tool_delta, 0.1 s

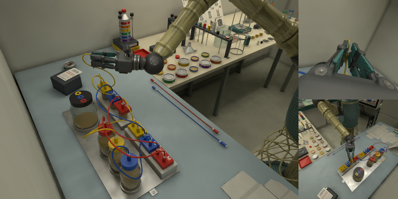R -209 435 795, -100 -7 2, 2 -4 100, 11. Camera 737, 1 63 78, 100 -1 0

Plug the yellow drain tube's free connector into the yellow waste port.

R479478539529498501489
